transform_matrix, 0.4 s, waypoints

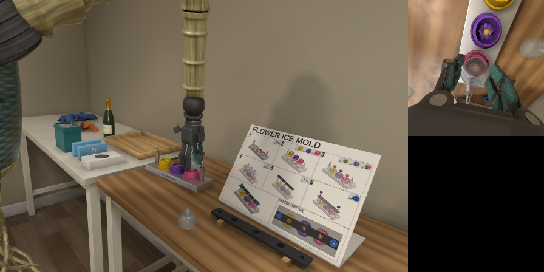R 682 -281 92, 1 0 -100, 98 -22 1, 57. Base. Camera -172 -769 451, 86 44 -25, 47 -88 6
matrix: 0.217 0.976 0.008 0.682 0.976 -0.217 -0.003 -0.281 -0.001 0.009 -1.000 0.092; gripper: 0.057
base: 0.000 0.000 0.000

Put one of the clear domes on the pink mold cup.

matrix: 0.217 0.976 0.009 0.681 0.976 -0.217 -0.003 -0.281 -0.001 0.010 -1.000 0.073; gripper: 0.051
